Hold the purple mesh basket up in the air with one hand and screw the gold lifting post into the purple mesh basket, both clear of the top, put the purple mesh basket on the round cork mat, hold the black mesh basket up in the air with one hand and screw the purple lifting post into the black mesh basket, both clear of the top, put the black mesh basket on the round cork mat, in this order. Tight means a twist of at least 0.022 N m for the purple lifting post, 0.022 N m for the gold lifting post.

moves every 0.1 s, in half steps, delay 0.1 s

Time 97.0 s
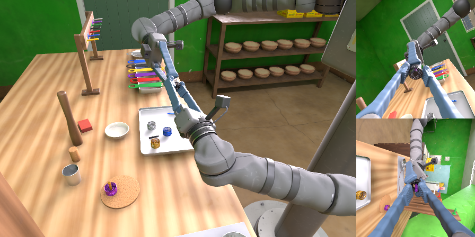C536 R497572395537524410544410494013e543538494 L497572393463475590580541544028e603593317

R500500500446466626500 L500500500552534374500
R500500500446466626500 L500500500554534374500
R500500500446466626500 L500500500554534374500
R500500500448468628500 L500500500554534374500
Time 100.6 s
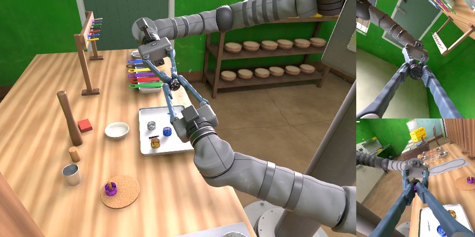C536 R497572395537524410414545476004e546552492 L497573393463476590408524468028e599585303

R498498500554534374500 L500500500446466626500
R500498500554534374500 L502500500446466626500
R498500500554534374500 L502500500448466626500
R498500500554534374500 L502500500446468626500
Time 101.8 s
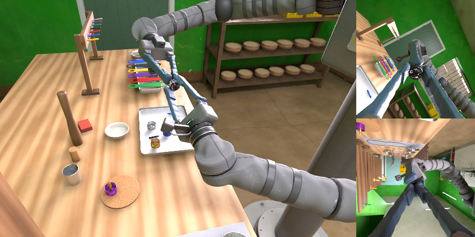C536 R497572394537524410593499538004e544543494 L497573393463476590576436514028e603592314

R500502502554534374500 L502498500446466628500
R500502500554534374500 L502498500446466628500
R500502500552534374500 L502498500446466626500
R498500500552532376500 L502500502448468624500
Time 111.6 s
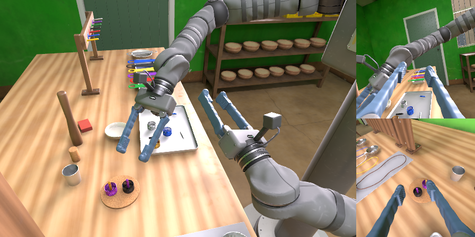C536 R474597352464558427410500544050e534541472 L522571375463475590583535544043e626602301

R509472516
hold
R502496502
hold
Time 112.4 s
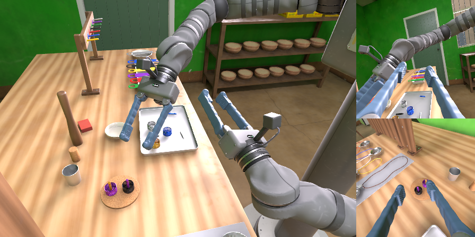C536 R475594354465558427410501544050e534539475 L522571375463475590583535544043e627602301

hold
hold
hold
hold
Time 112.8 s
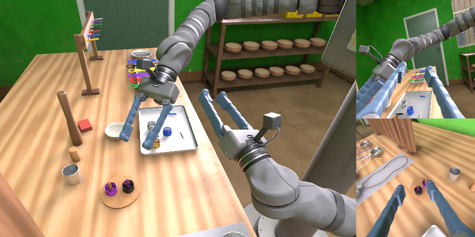C536 R475594354465558427410501544050e534539475 L522571375463475590583535544043e627602301

done
